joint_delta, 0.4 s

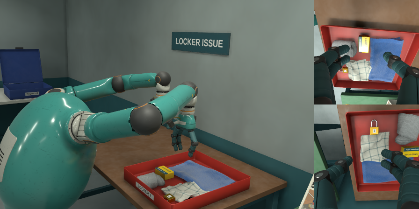R joints 90 112 -52 117 114 -96 -59, 375 -404 1030, 0 1 -100, -2 100 1, 55, tips 0 -36 146, 12 36 147, -12 36 147. L joints 126 18 -67 69 -80 101 82, 457 -127 1031, 0 1 -100, 100 3 0, 65, tips 0 42 146, 12 -41 147, -12 -41 147. Torso joints 417. Base. Camera -348 -1273 1472, 55 81 -23, 83 -56 3

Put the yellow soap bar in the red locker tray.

done
